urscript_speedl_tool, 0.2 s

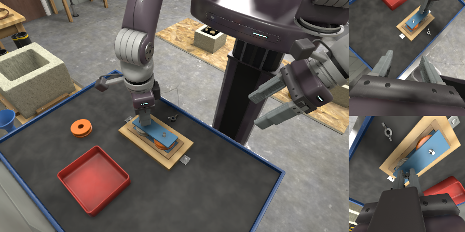R -75 463 393, 0 100 1, 28 1 -96, 16. L 189 338 316, -62 79 4, 7 1 100, 65. Base. Camera 532, 1 75 66, 100 -2 0

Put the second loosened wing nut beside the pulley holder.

speedl(in_tool([0.003, 0.000, -0.010, 0.00, 0.01, -0.24]), a=5) # right
rq_move(254) # right
speedl(in_tool([0.000, 0.000, 0.000, 0.00, 0.00, 0.00]), a=5) # left
rq_move(79) # left
set_base([0.000, 0.000, 0.00])
